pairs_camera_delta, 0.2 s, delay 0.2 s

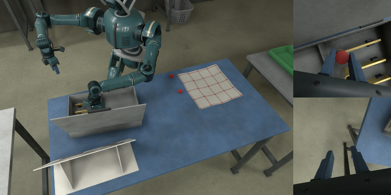R -577 -173 1299, -1 63 78, 71 56 -44, 37. L -297 127 1167, -13 85 52, -95 -25 18, 27. Base. Camera 1075, 2 -63 -77

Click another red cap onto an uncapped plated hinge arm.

R: position x=+0 y=+0 z=+0 | L: position x=+0 y=+10 z=+12 rotation rx=+0.0 ry=+0.0 rz=+0.0 grip=-27 | base forward=+0 left=+0 turn_left=+0.0
